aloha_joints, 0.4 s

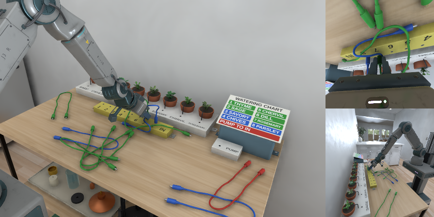R joints -7 45 -17 109 -14 -14 29, 687 -87 56, 65 -15 -75, 24 97 1, 12. Torso joints 428. Base. Camera -76 -588 625, 75 42 -51, 51 -86 4
[-0.121, 0.792, -0.294, 1.894, -0.253, -0.249, 0.509, 0.11, 0.428, 0.000, 0.000, 0.000]

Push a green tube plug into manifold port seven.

[-0.127, 0.829, -0.300, 1.892, -0.239, -0.277, 0.508, 0.00, 0.428, 0.000, 0.000, 0.000]
